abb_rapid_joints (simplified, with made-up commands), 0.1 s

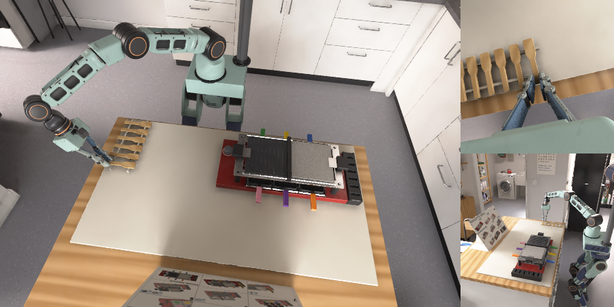R joints 40 61 2 48 18 88 -133, 549 -312 40, 0 42 -91, 100 1 1, 13. Torso joints 354. Base. Camera 1040 194 892, -57 -4 -82, -13 99 4
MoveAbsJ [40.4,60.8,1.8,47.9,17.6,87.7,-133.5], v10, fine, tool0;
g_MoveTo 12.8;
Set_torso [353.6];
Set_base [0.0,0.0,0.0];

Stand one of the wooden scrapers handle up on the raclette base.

MoveAbsJ [38.5,56.2,1.6,52.9,16.5,86.1,-133.0], v200, fine, tool0;
g_MoveTo 6.5;
